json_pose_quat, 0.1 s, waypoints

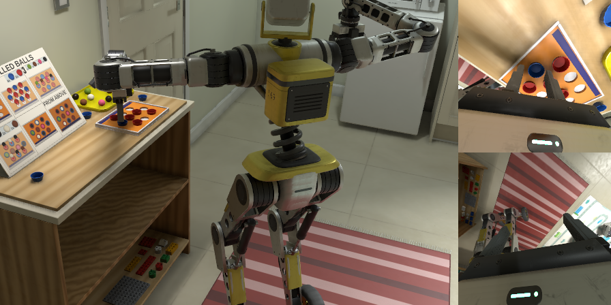R 279 -395 244, 0 0 -100, 0 -100 0, 110. L 406 434 60, 0 0 -100, 99 -17 0, 42. Base. Camera -1310 759 851, 81 -35 -48, -38 -92 4
{"right": {"position": [0.279, -0.395, 0.244], "rotation": [0.000, -1.000, 0.000, 0.000], "gripper": 0.110}, "left": {"position": [0.406, 0.434, 0.060], "rotation": [0.001, 0.764, 0.646, 0.000], "gripper": 0.042}, "base": [0.000, 0.000, 0.000]}

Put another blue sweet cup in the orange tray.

{"right": {"position": [0.278, -0.395, 0.245]}, "left": {"position": [0.394, 0.449, 0.072], "rotation": [0.003, 0.768, 0.640, 0.000]}}
